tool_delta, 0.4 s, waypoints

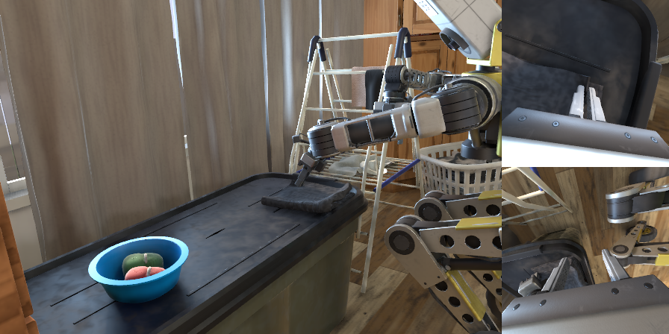R 433 312 1296, -13 98 -16, 76 0 -65, 61. L 139 452 1334, -46 86 20, 53 9 85, 8. Camera 917, -2 28 96, 100 7 0

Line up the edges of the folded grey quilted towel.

R500500500 L503501493500500501499
